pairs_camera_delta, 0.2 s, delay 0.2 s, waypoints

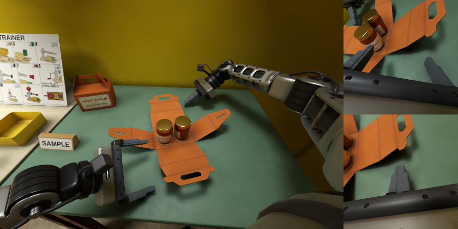R 70 -56 619, -74 60 30, -24 -65 72, 0. L -69 135 369, 73 5 68, 20 94 -29, 110. Base. Head -24 42. Camera 1196, 0 -74 -67

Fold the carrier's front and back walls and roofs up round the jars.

R: position x=-29 y=+6 z=+0 | L: position x=+15 y=-3 z=+3 rotation rx=-0.1 ry=+0.0 rz=+0.0 | base forward=+0 left=+0 turn_left=+0.0 | head pan=+0.3 tilt=-0.1
